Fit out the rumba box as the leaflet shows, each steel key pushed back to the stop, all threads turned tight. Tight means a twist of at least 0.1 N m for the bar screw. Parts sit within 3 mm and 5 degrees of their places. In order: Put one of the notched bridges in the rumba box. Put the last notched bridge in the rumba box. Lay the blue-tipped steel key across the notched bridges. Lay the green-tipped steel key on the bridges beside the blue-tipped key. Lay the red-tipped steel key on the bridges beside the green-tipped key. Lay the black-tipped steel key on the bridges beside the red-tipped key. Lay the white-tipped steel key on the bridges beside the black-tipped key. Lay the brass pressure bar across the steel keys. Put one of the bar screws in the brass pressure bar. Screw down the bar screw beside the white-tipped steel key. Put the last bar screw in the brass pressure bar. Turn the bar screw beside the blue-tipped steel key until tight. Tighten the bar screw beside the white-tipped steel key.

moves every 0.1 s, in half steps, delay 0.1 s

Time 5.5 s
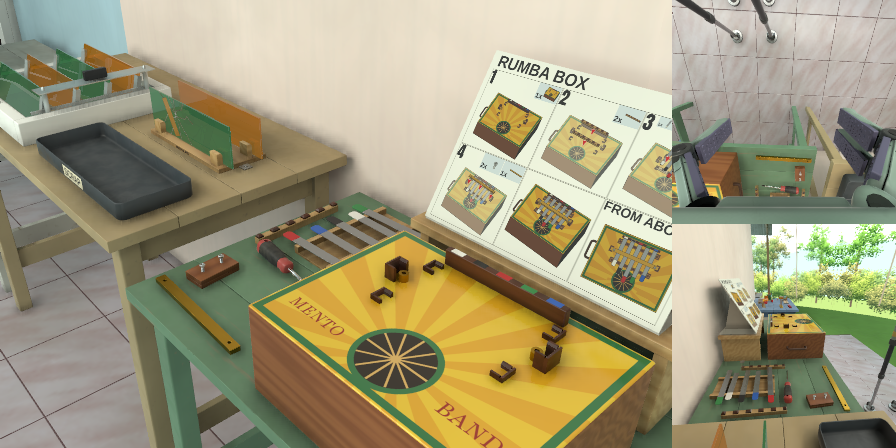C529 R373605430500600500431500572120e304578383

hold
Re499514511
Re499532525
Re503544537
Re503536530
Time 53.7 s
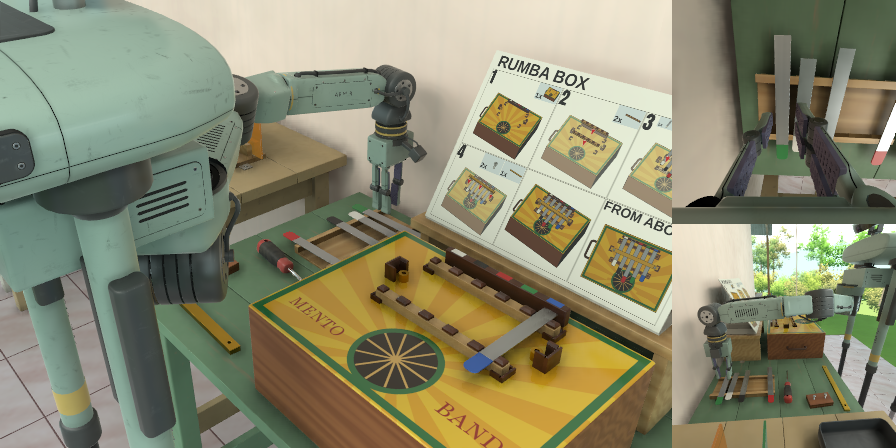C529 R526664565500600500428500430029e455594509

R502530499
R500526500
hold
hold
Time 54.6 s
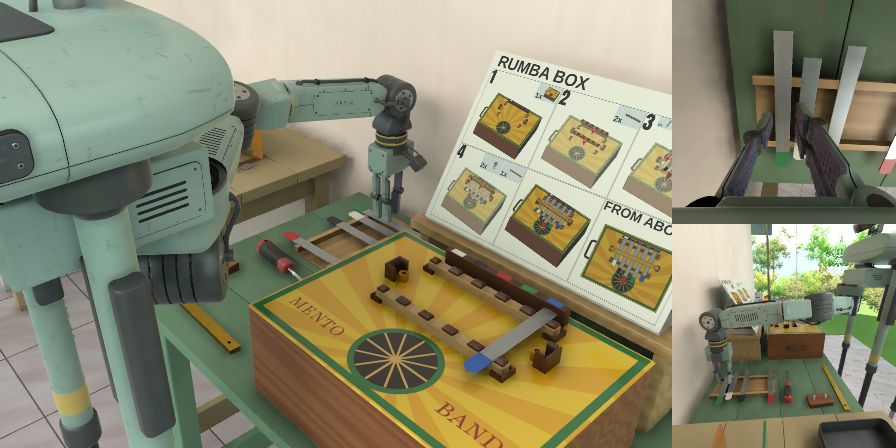C529 R527669565500600500429500430028e456596510

R501520502
R501510502
hold
hold
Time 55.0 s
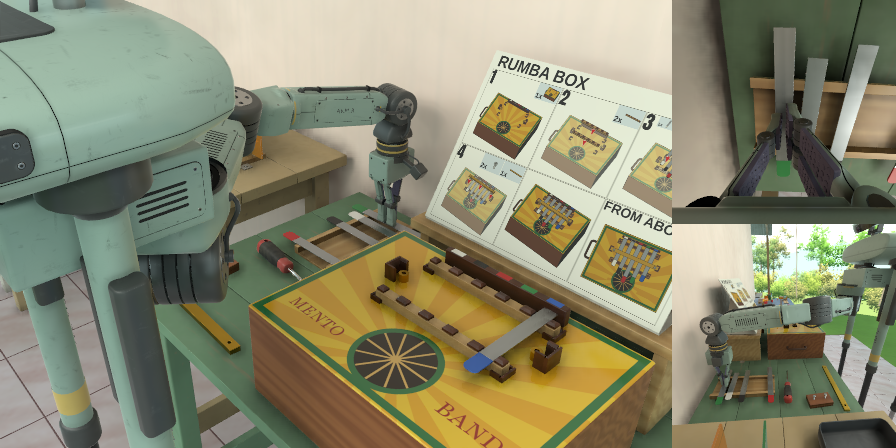C529 R527673565500600500428500430004e456599510

hold
R500500500
R500502500
R500504500
R500504500
R502504501
R505504503
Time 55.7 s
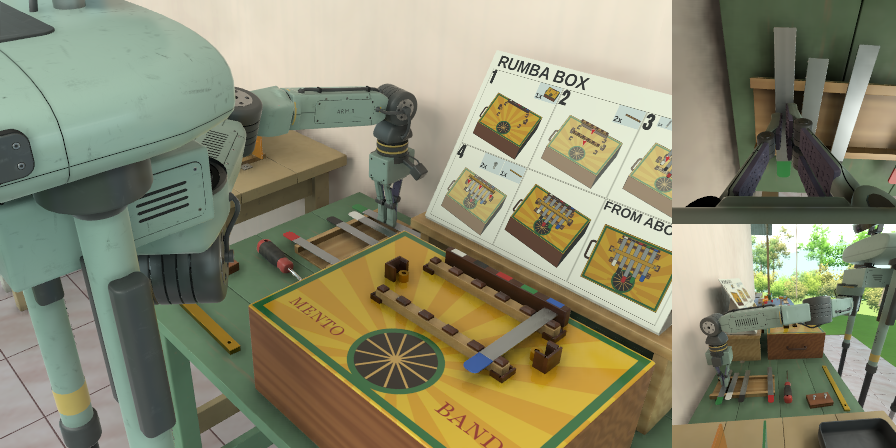C529 R527673565500600500428500430004e457599510

R506504506
R508504506
R508504506
R510504505
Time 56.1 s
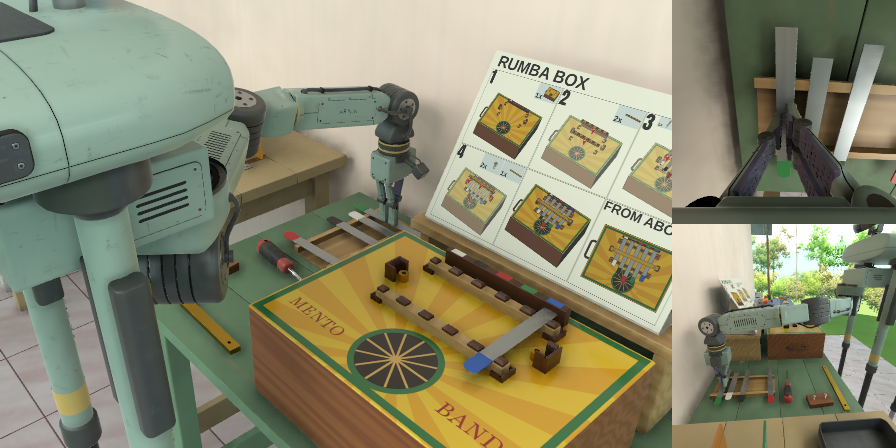C529 R528673566500600500429500430003e458600510

R508504506
hold
hold
hold
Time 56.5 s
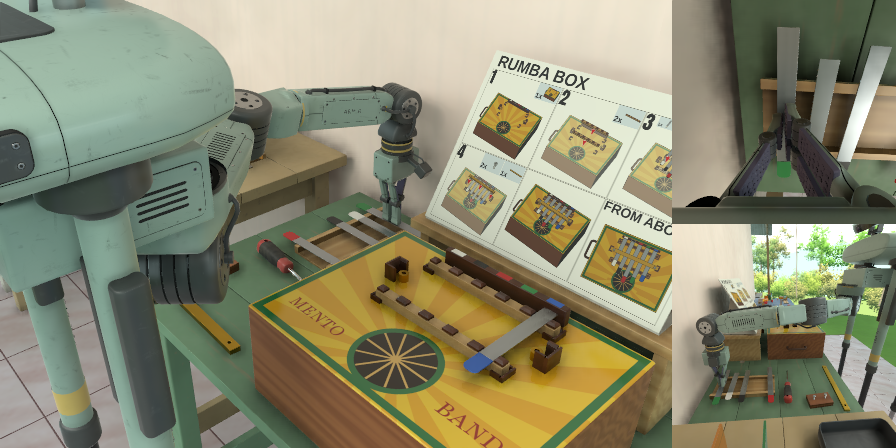C529 R529673567500600500428500430001e461600510

R500492500
R500484500
R500486500
hold
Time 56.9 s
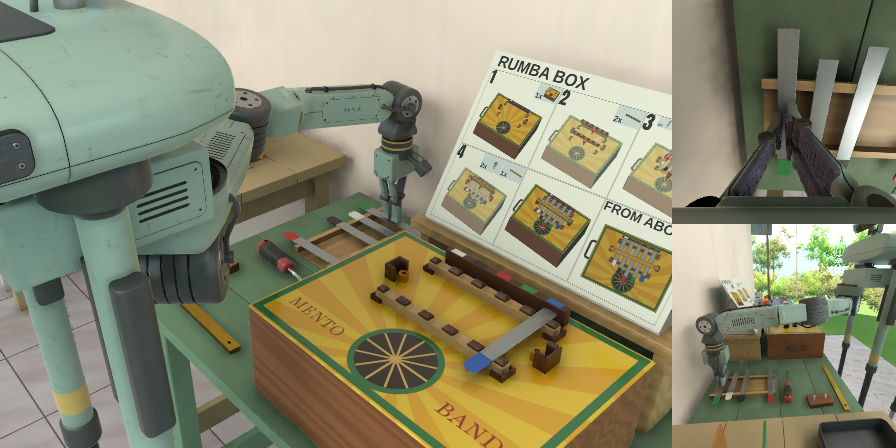C529 R529672567500600500428500430004e460600510

hold
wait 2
R500500500500500500525
hold
hold
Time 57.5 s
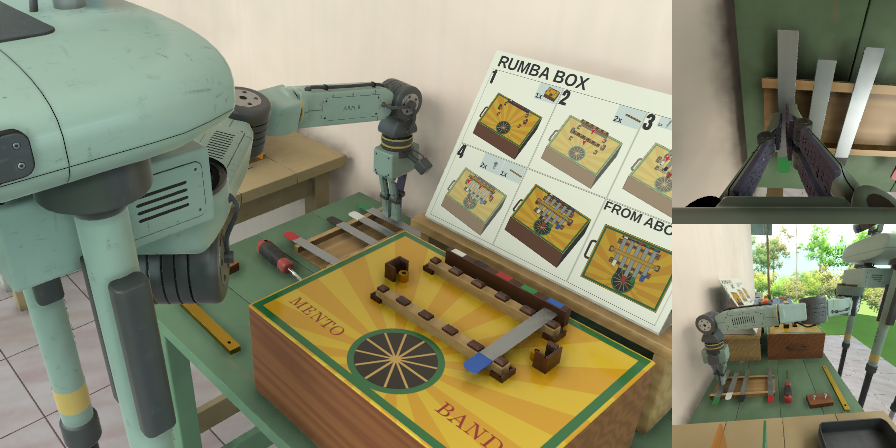C529 R529671567500600500428500430006e460599510

hold
hold
hold
R498502499
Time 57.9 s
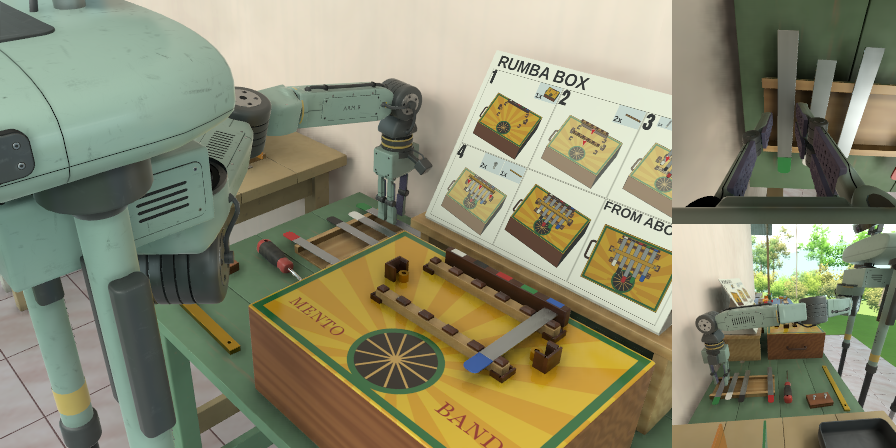C529 R529671567500600500428500430029e460599510

R497504497500504500500
R498510499
R500516500
R500516500
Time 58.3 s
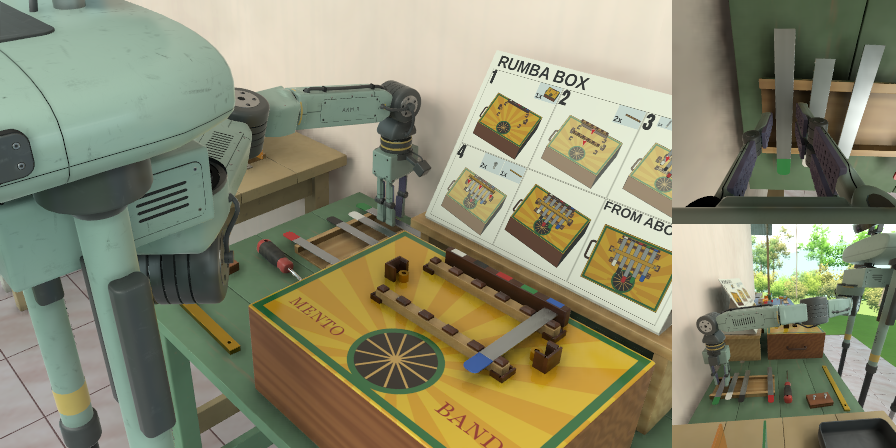C529 R529672567500600500427500431029e459600510

hold
hold
hold
R500500500500500500471
hold
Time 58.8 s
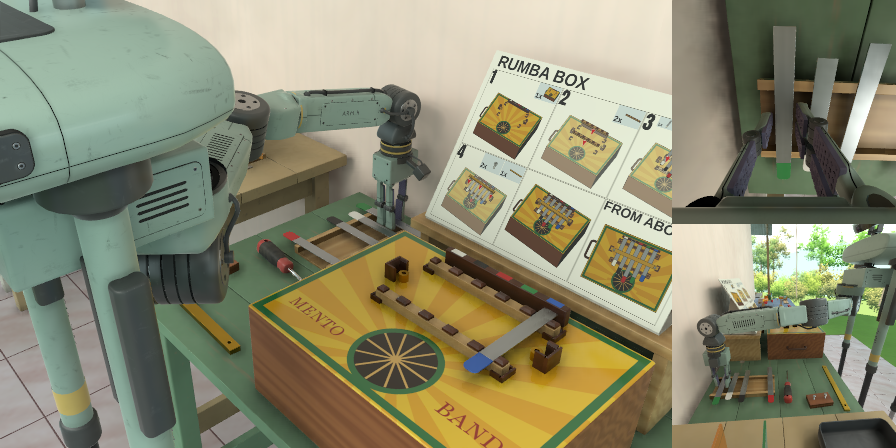C529 R529674567500600500427500431029e460601510

hold
hold
hold
hold
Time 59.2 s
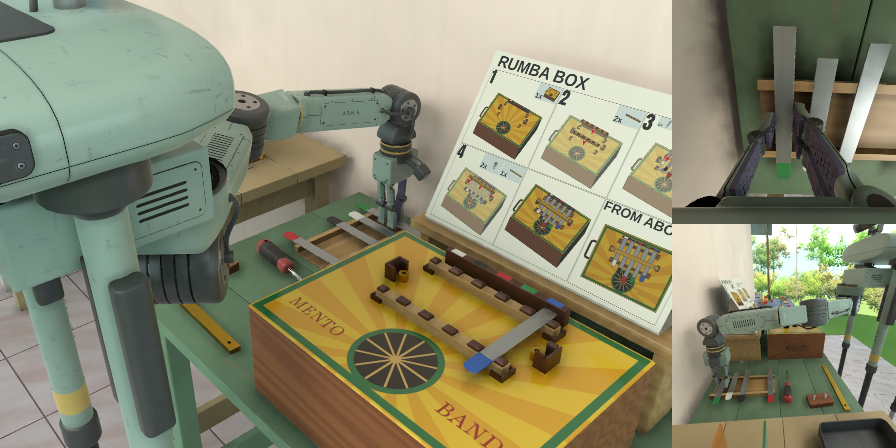C529 R529674567500600500427500431022e460601510

hold
hold
R500488500
R499468498
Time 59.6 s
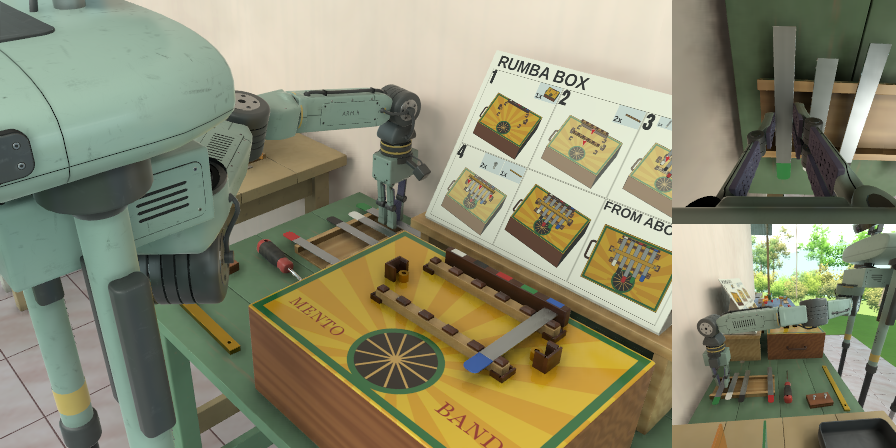C529 R529674567500600500427500431021e460601510

R495446491500506500500
R489428478500514500500e472456496
R481420464500528500500e458444494
R474422447498544501500
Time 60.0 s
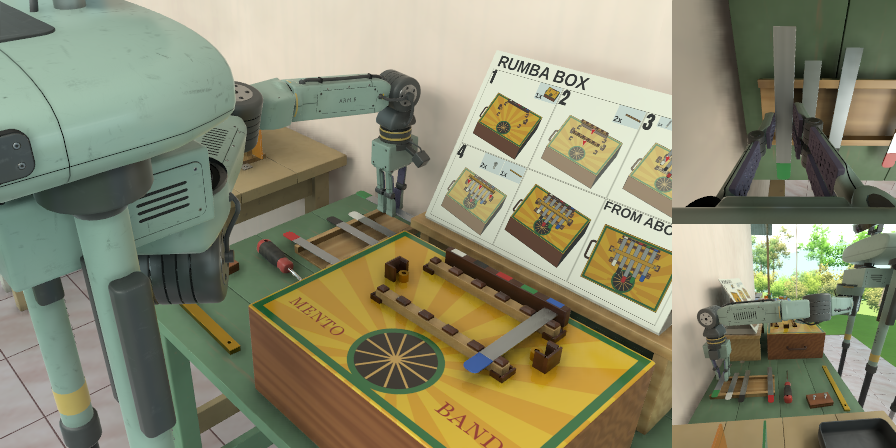C529 R528664565500600501424500435021e456595510

R469434440498556501500
R471448444498560501500
R473456445498562501500e450472488
R474460447498562501500e454474487
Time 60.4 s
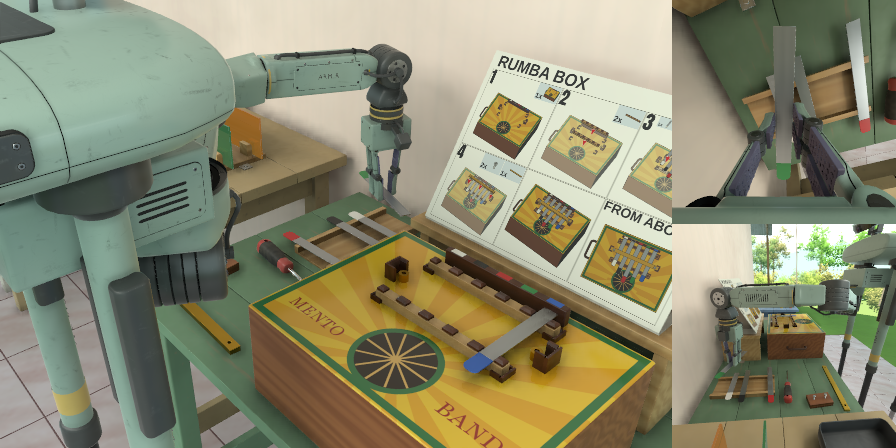C529 R522650553500600501405500467021e444586507

R474464447498564501500e456480486
R473466445498564501500e454488487
R472466444498564501500e456488486
R472468444498562501500e458488486
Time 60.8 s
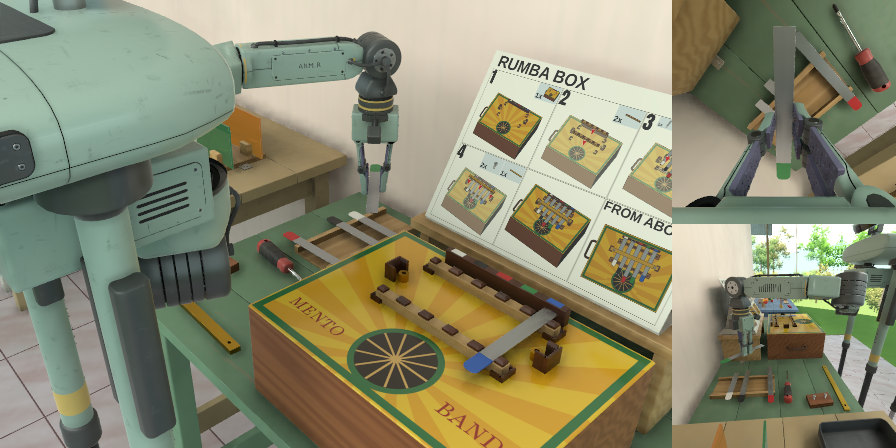C529 R516642542500600501401500513021e434582504

R472470444498562501500e460492485
R474470441500562500500e460494485
R476470440500562500500e464496486
R480472441498562501500e471498488
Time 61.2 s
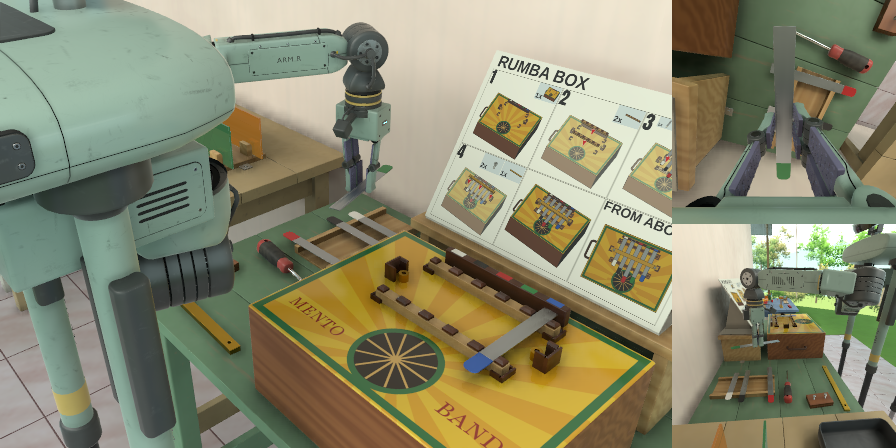C529 R510635529500600501417500556021e424579501

R484474440498562501500e476500490
R487474437498562501500e479502492
R491474436498562501500e486500494
R495476435498562501500
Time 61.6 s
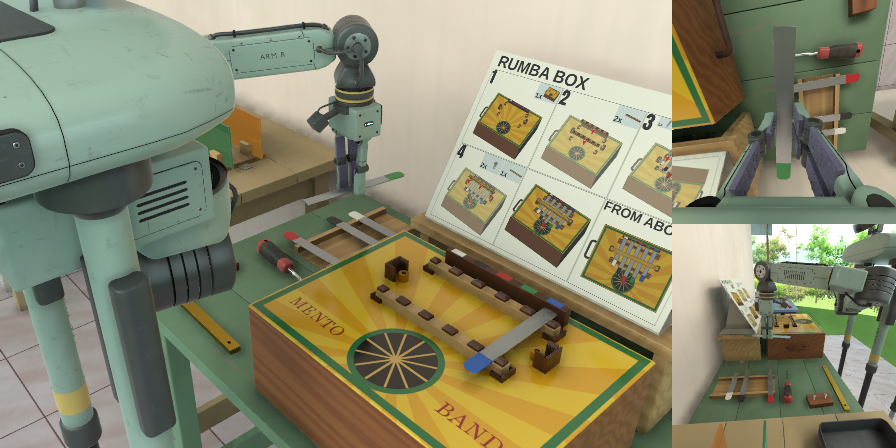C529 R507629516500600500451500587021e419579498

R499476434500564500500
R501478433500562500500
R506478436498560501500e510504505
R511480434498562501500e519502509
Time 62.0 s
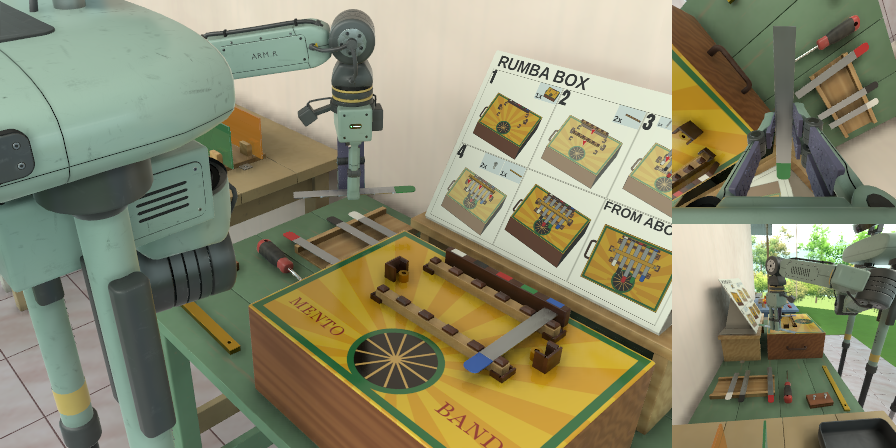C529 R506624502500600501495499600021e417581498

R516482435500562500500e524502511
R518484434500562500500e531498512
R521486437498560501500e528474502
R525486436498562501500e535474504
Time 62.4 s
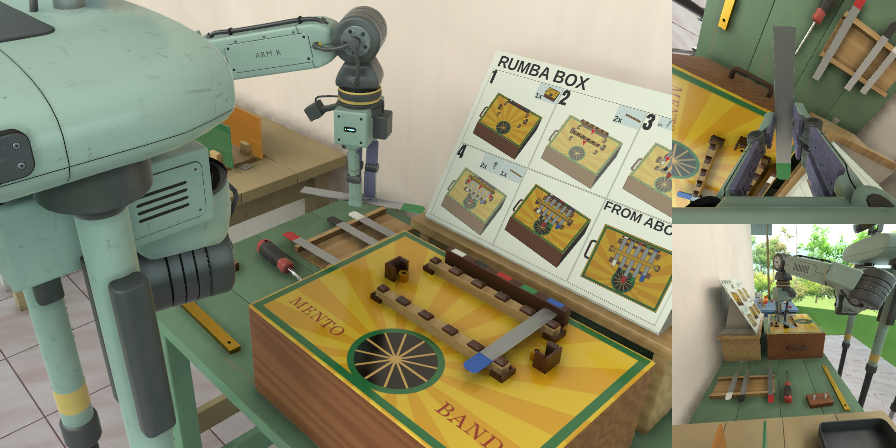C529 R509620488500600501540499592021e422580500

R528486435500564500500e545488511
R530490439500562500500e553502517
R531492438500562500500
R534490440500560500500
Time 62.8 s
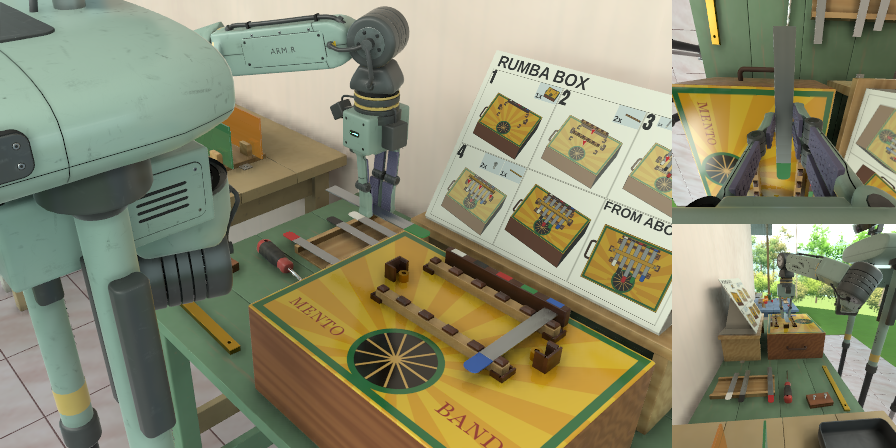C529 R515617475500600500577500564021e431577502

R538492440498562501500
R539494442498562501500e574506511
R539494442499562498500e575504507
R539494442499560498500e576502502
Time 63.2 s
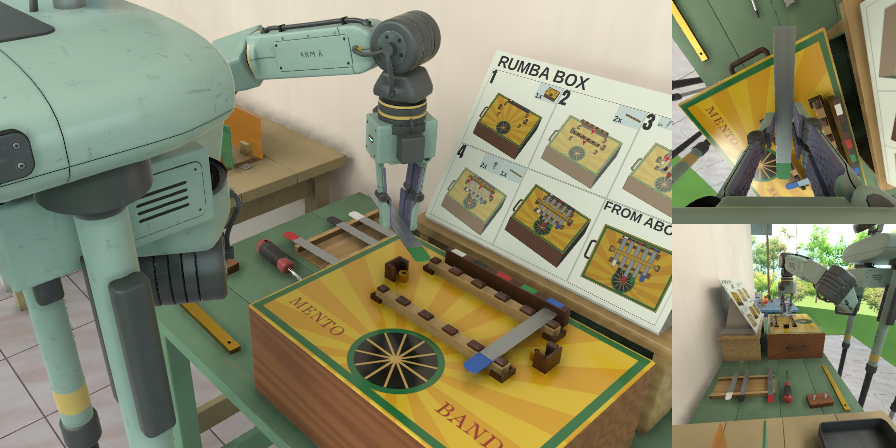C529 R523616462499600500597501523021e448578506

R539498442499562498500e569488494
R540500444500562500500e563476487
R539500442500562500500e569486487
R540504440498562501500e578504489
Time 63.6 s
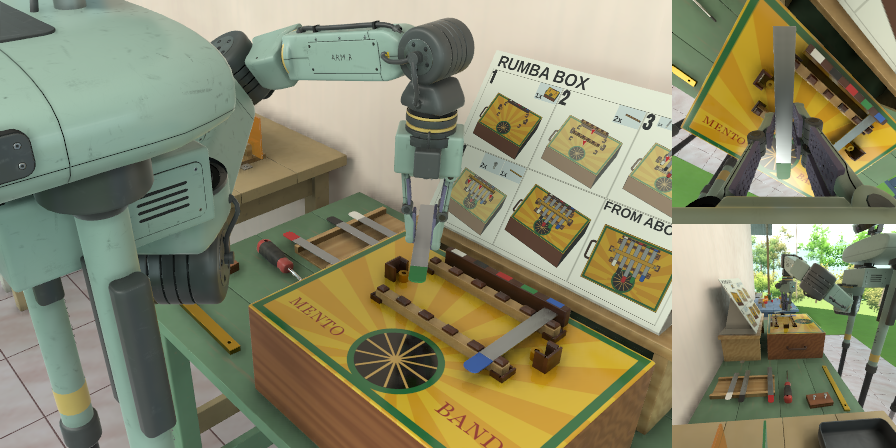C529 R531615450500600500597500477021e463576504

R545512434498560499500e586514487
R548518429499556498500e592514479
R544530432499546498500e587518476
R540546440499534498500e573520478
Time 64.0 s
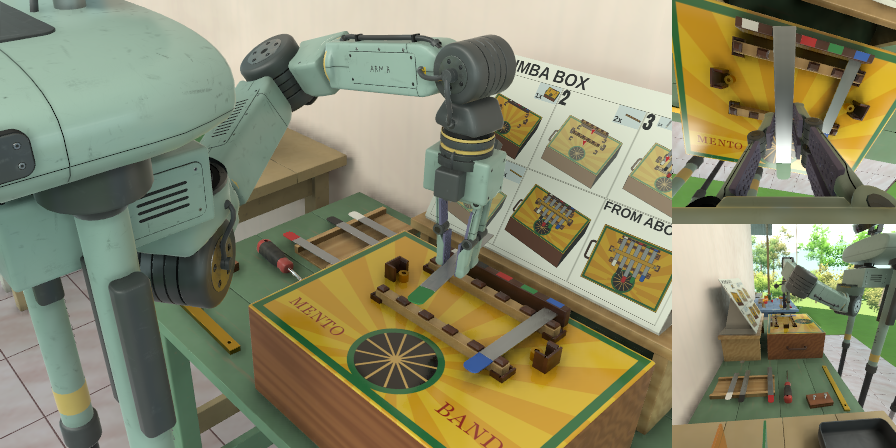C529 R540617436500600500578500438021e481577501

R526544463499518498500
R510522484
hold
R498498501500500500500
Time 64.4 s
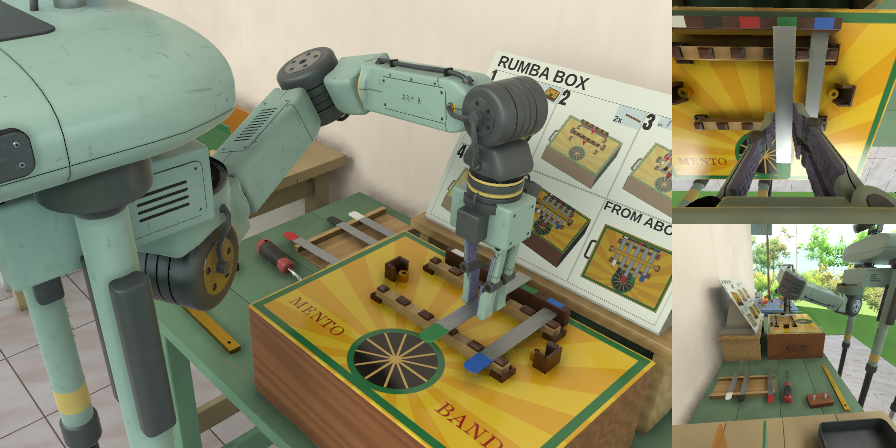C529 R546625427500600500567500425021e492581498

R500500500
hold
R500510500
R502526499
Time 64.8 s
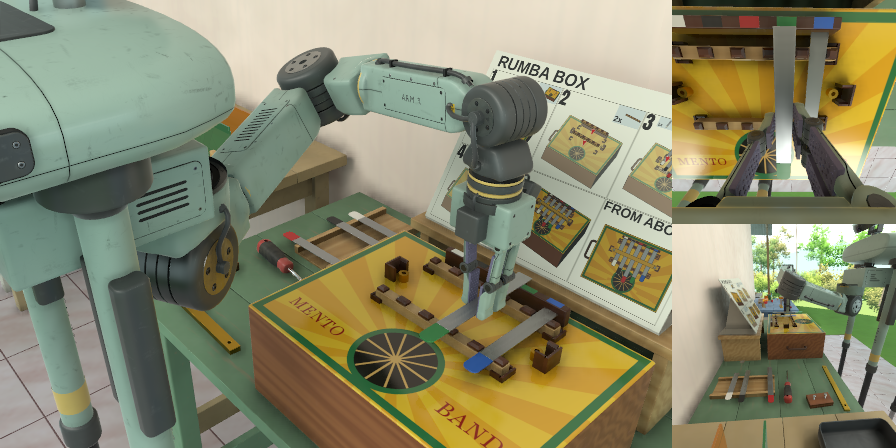C529 R546625427500600500567500425021e492581498

R501528498
R499516498
hold
hold
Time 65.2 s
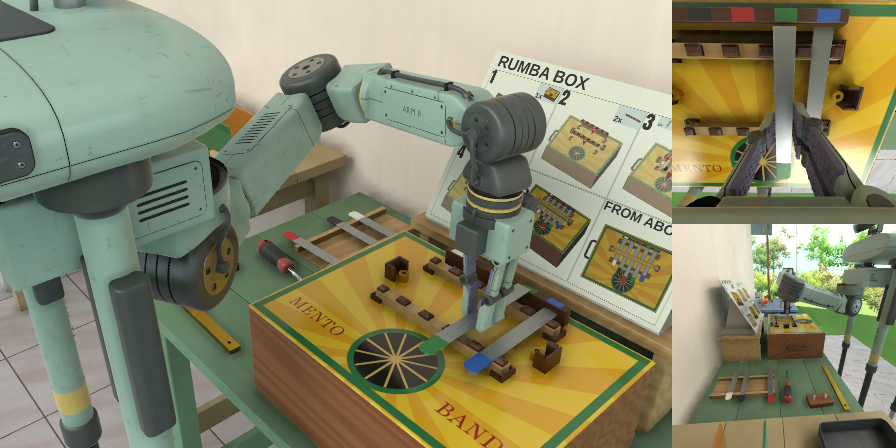C529 R546630427500600500567500425021e493583498

hold
hold
R502510501500502500500
R505520503
R504524501e501508502
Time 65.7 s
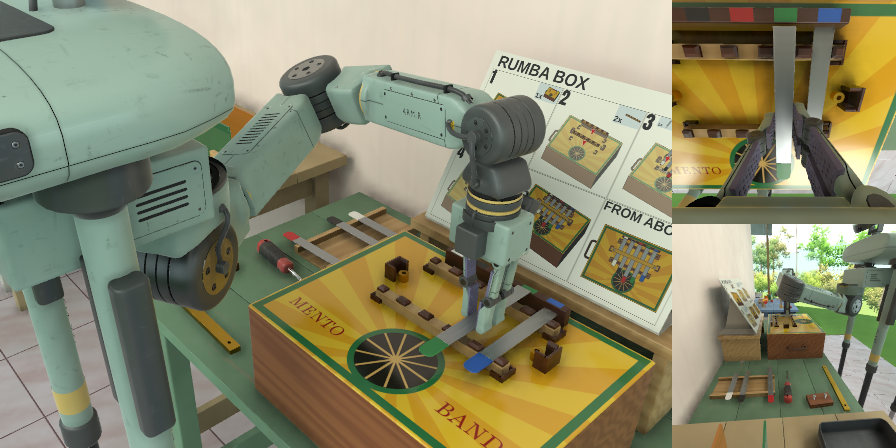C529 R547631427500600500566500425021e493584498

R502520501e497504503
R503510503
R506504505
hold
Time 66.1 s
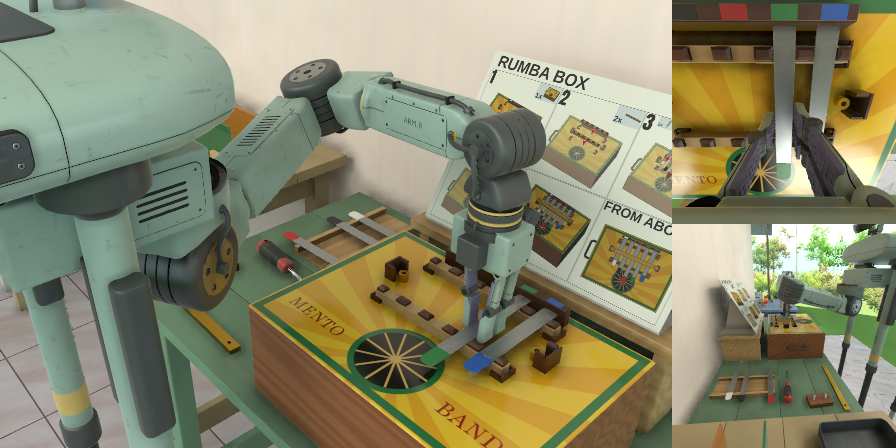C529 R547635427500600500566500425021e493585498

hold
R500500500
hold
hold
hold
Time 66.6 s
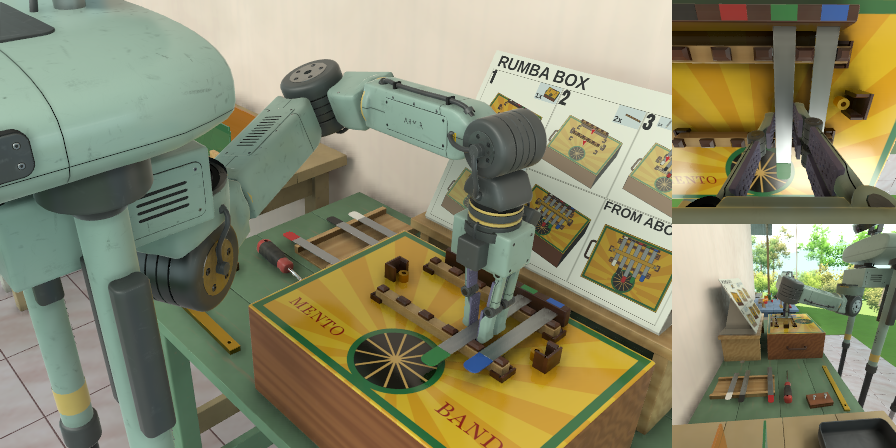C529 R547635427500600500566500425021e493585498

R500500500500500500510
R500500500500500500508
hold
R500500500
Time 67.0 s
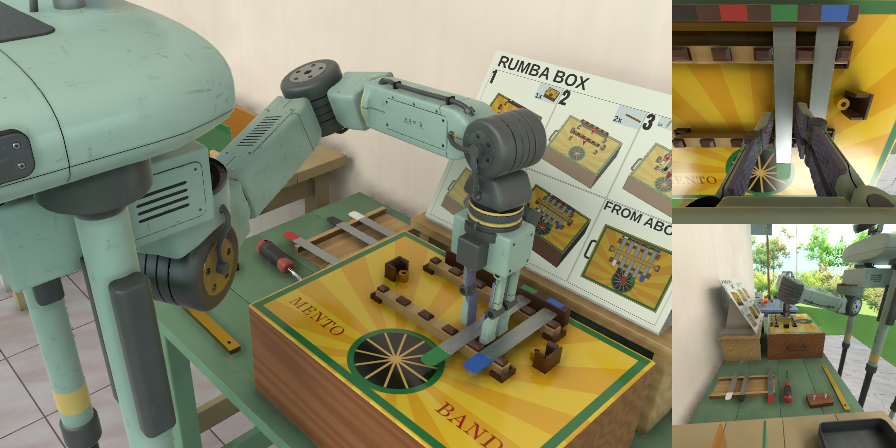C529 R547635427500600500566500425029e493585498

R500492500
R502476501
R500456508500496500500
R494444521500490500500e478472503
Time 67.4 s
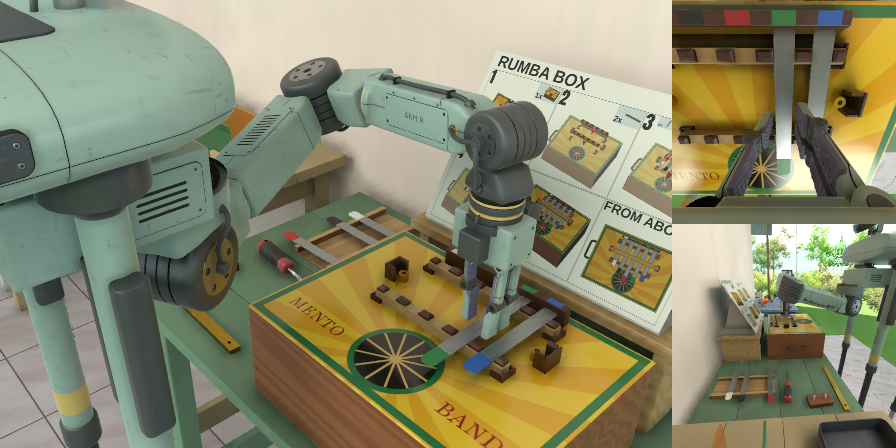C529 R548631428500600500566500425029e493584498

R483444534500478500500e462470507
R475454549500462500500e442474515
R470466559500448500500e431478519
R470480559500440500500e429478515
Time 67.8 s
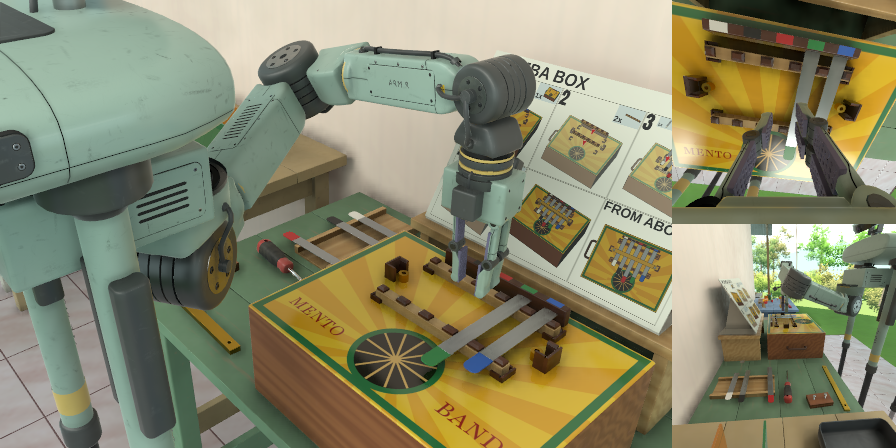C529 R544620436501600500580500441029e485579500

R474490552499438502500e435480511
R475494547501438502500e438480508
R475496547501438502500e437482506
R475496549500438500500e438482502
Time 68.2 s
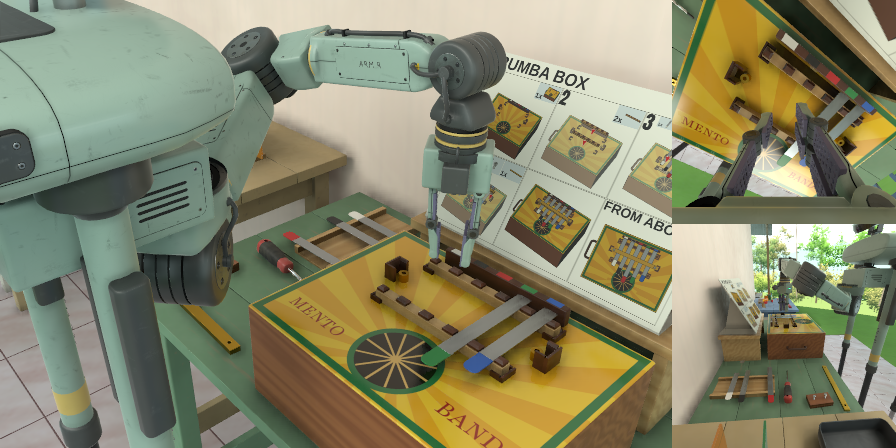C529 R538618447500600500598500483029e470575503

R477498549500438500500e439484500
R475502549500438500500e441484497
R475504547501438502500e442482495
R475504547501438502500e443482492
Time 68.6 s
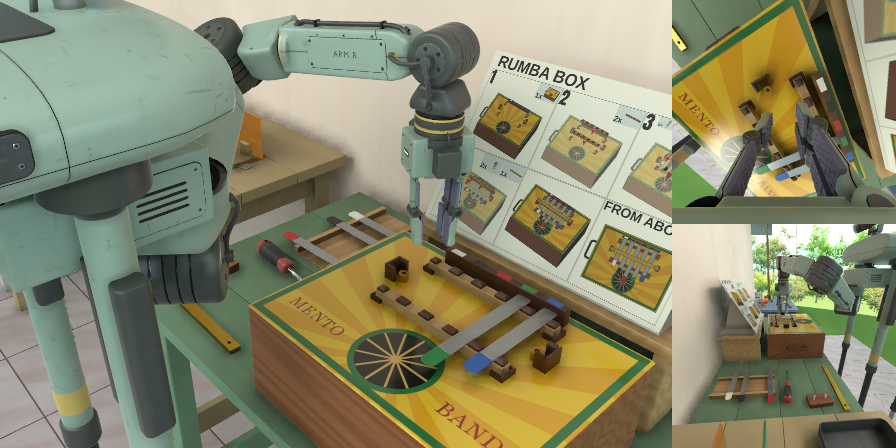C529 R533618457500600500596500528029e457571503

R475508549500436500500e449502499
R475510549500438500500e458522506
R475512549500438500500e457516503
R477512547500438500500
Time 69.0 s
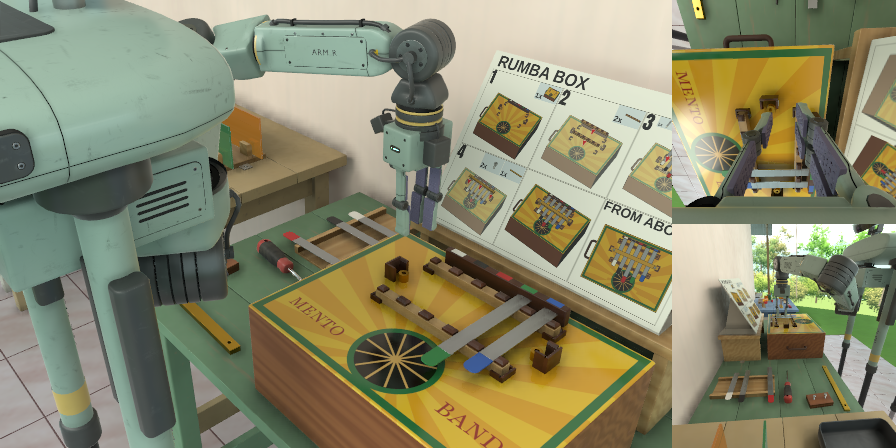C529 R527620468500600499573500568029e446572503

R476512545501438502500
R477514547501436502500e460498491
R477516547500436500500e465520500
R477516547502438499500
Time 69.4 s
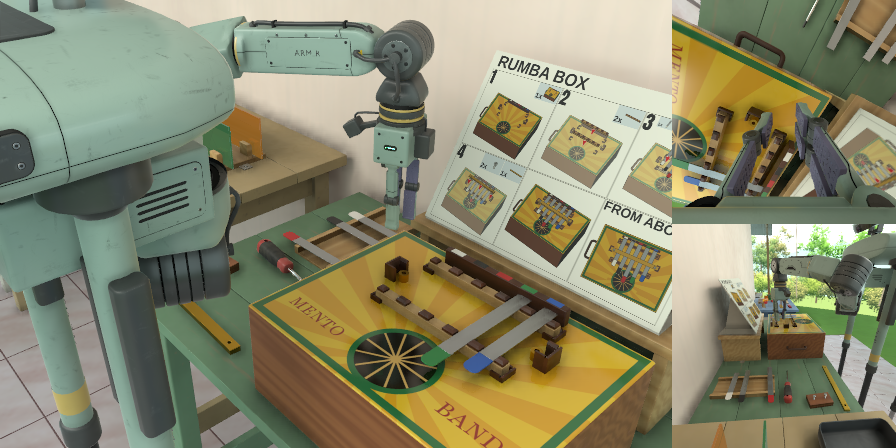C529 R522623478500600499534501594029e437572502

R476518545500440500500
R476520545501438502500
R476520545501436502500
R476520545502436499500e469514495
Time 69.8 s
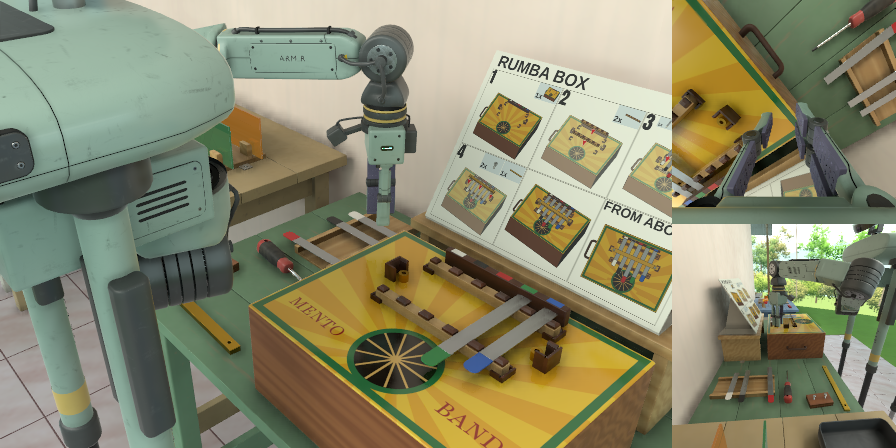C529 R517627487500600499489501599029e429574501

R476522545500438500500e470524499
R478524544500438500500
R478524544500438500500
R477524542502436499500
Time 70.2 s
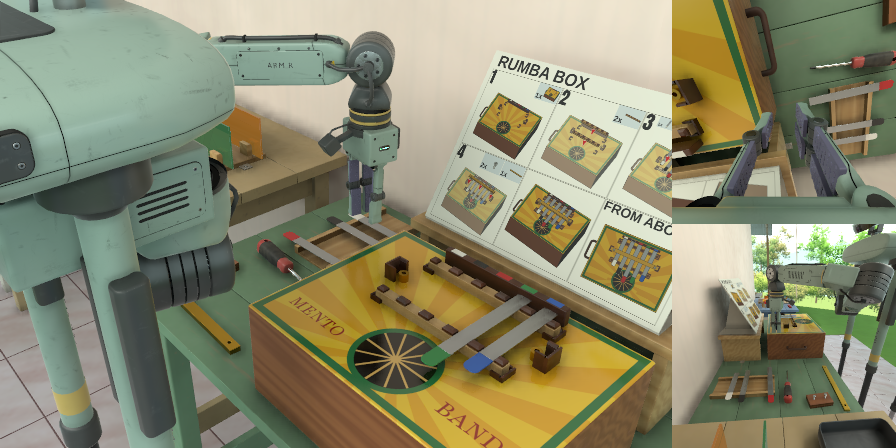C529 R512631497500600499446500584029e423577499

R477524542501436502500e478492488
R477524542501438502500e482490489
R477526542500438500500e481506493
R477526542500440500500e482528501
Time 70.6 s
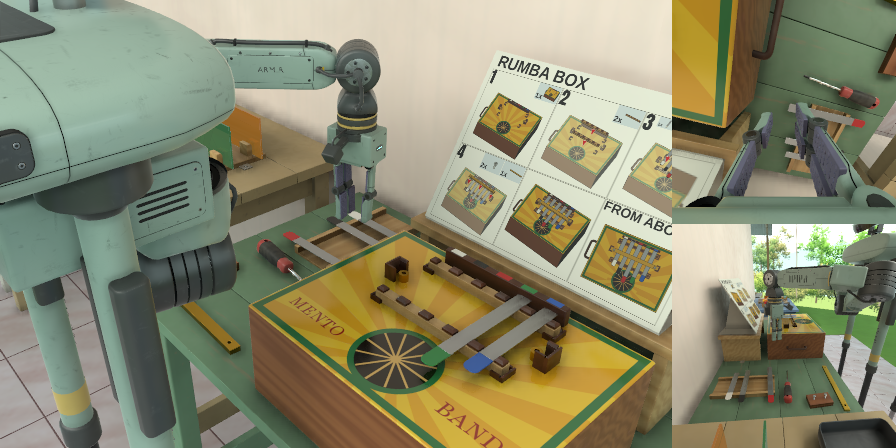C529 R507637506500600500413500550029e418576497

R479528540500440500500e484528503
R479528542502438499500
R479528540502436499500
R479530540500436500500
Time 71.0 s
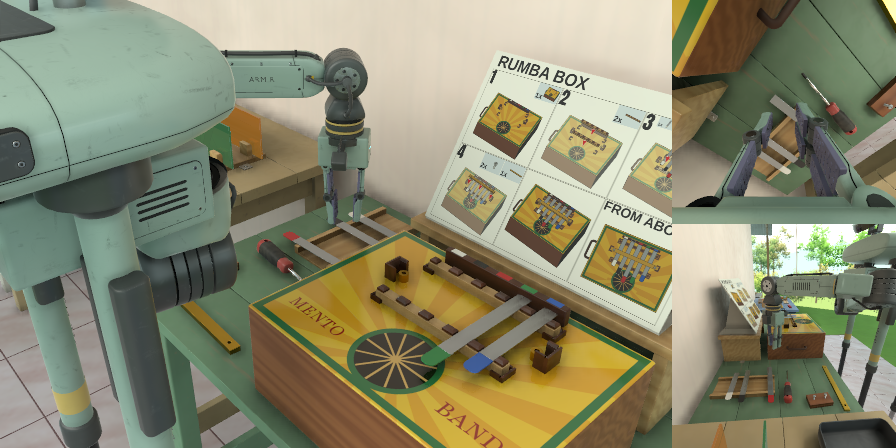C529 R502643515500600500400500506029e414580497

R481532539500438500500e494500495
R481534539500438500500e494498495
R479538540501438502500
R477546542501442502500
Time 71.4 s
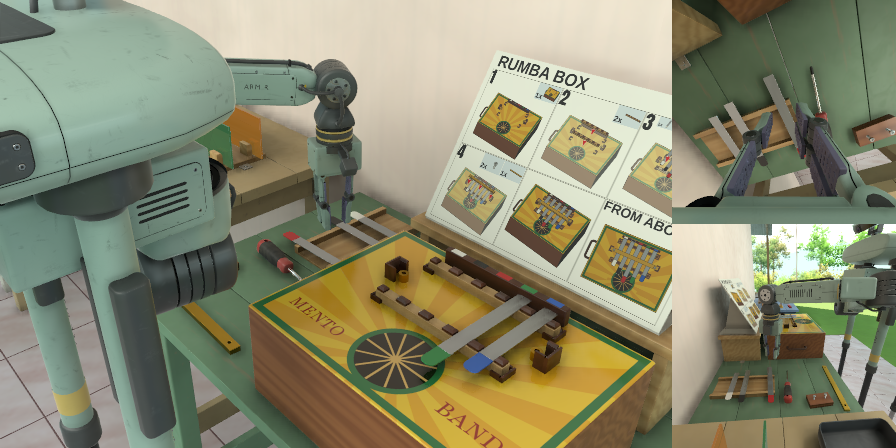C529 R498650523500600499408500461029e412581496

R477556542500450500500
R481562535502464499500
R486554523502478499500e499518504
R495532512
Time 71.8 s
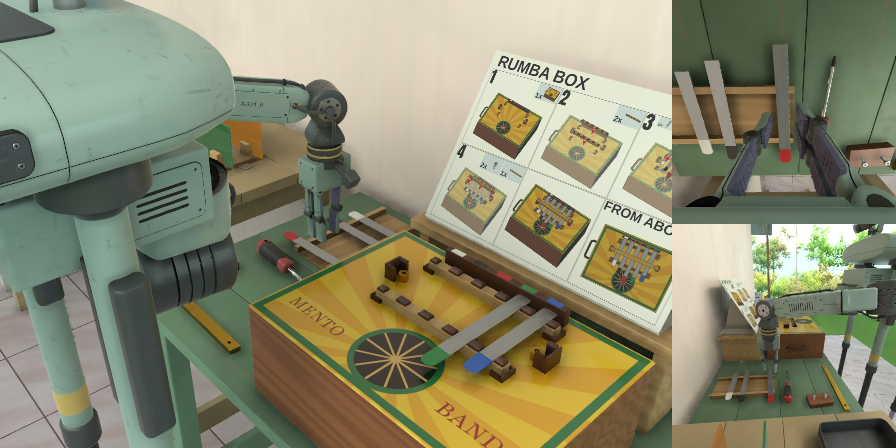C529 R494662531500600500425500433029e411586497

hold
R500500500500500500500
hold
R500504500
R500520500
